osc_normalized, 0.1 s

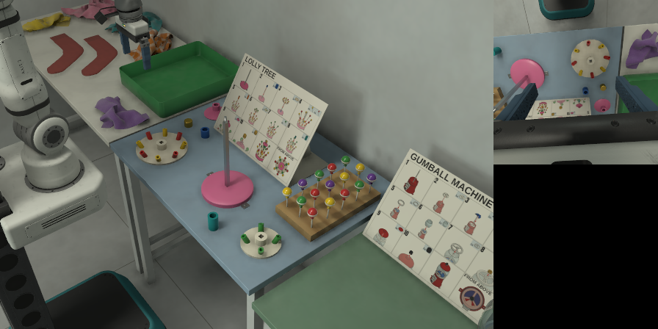R 389 53 417, 0 0 -100, 0 100 0, 110. Base. Camera -246 -1272 1191, 48 61 -64, 78 -62 0

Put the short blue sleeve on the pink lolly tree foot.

[0.000, 0.001, 0.000, 0.001, 0.000, 0.000, -0.27, 0.000, 0.000, 0.000]
